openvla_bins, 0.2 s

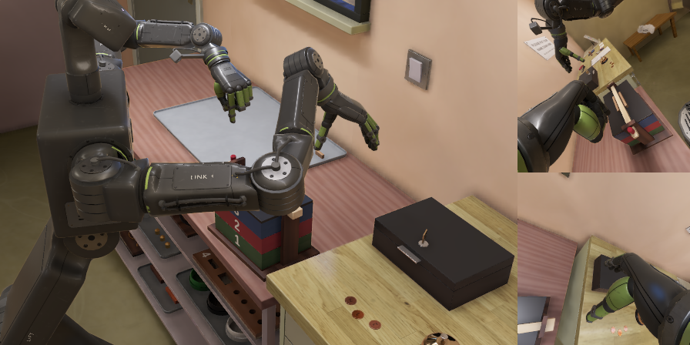R 188 -65 1491, -1 85 53, 98 -10 17, 96, tips 15 -12 123, 21 106 124, 4 106 125, -13 107 122, -28 104 102. L -65 -137 1706, 14 94 32, -52 -21 83, 0, tips 21 -44 80, 18 -47 124, 6 -44 74, -10 -40 66, -22 -39 60. Base. Camera 1108, 0 -84 -54

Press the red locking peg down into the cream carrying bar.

128 128 128 128 128 128 255 128 128 128 128 128 128 128 128 128 128 128 128 128 128 128 128 105 113 128 128 128 0 128 128 128 128 128 128 128 128 128 128 128 128 128 128 128 128 128 128
